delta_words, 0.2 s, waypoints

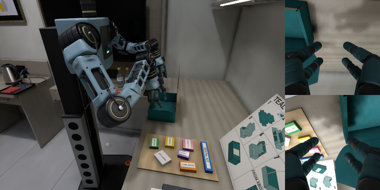R 76 389 669, 31 94 -11, 42 -4 90, 51, tips 18 -34 131, 19 34 131, -19 33 131, -19 -33 131. L 136 378 1018, 37 93 -6, 16 0 99, 40, tips 19 28 131, 19 -28 131, -19 -28 131, -19 28 131. Base. Camera 1389, -1 46 89, 100 2 0

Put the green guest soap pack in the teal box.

R left 5 down 9 near 25 tipaway 2 cw 12 tipleft 1 open 1t500500500i500500501m500500500r500500501 L right 0 tipaway 0 close 1t500499500i500501500m500500500r500500500 B500500500
